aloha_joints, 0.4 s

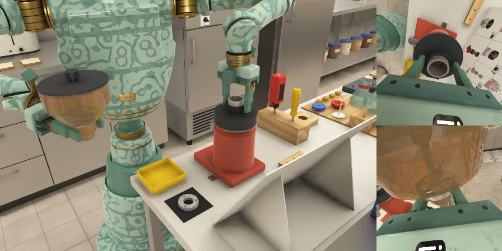R joints 89 56 -112 120 133 28 111, 517 -104 1080, 69 70 -18, 71 -70 0, 52. L joints 107 66 -112 124 115 -93 21, 381 296 1012, 1 1 -100, 90 44 1, 68. Torso joints 382. Base. Camera 1086 -38 1374, -85 22 -49, 27 96 -3
[1.864, 1.154, -1.955, 2.168, 2.002, -1.628, 0.375, 0.62, 1.550, 0.977, -1.948, 2.094, 2.322, 0.491, 1.944, 0.47, 0.382, 0.000, 0.000, 0.000]

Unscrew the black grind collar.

[1.772, 1.164, -1.849, 2.170, 1.996, -1.679, -0.473, 0.62, 1.550, 0.978, -1.948, 2.095, 2.320, 0.491, 1.945, 0.38, 0.382, 0.000, 0.000, 0.000]
